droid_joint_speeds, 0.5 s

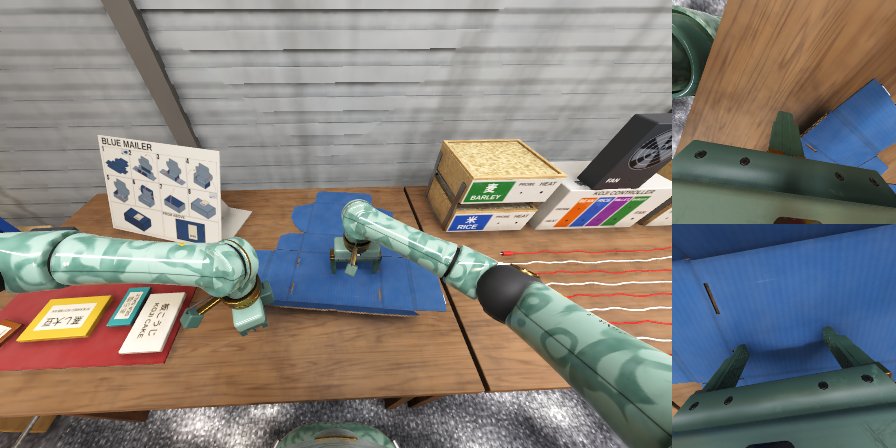R joints 60 12 -68 77 87 -111 92, 503 -51 15, 3 0 -100, -1 100 0, 103. L joints 83 46 -103 128 96 -94 47, 340 167 67, -1 0 -100, 92 40 -1, 0. Torso joints 329. Base. Head 0 46. Camera 148 0 566, 70 0 -72, 0 -100 0

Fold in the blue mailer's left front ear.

[0.00, 0.00, 0.00, 0.00, 0.00, 0.00, 0.00, 0.05, 0.04, 0.01, 0.07, -0.34, 0.12, 0.07, 0.06, 1.00, 0.000, 0.000, 0.000, 0.000, 0.00, 0.00]
